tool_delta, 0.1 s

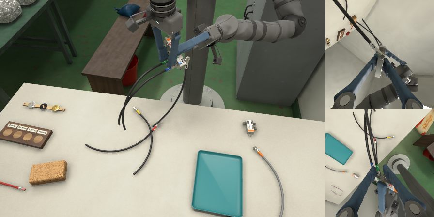R -2 473 570, 4 100 3, -64 0 77, 21. L 24 473 606, -76 -12 -64, 48 -77 -42, 16. Camera 753, -3 78 62, 100 4 0

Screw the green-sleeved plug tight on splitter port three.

R500499501500500500501 L498501500500499494484
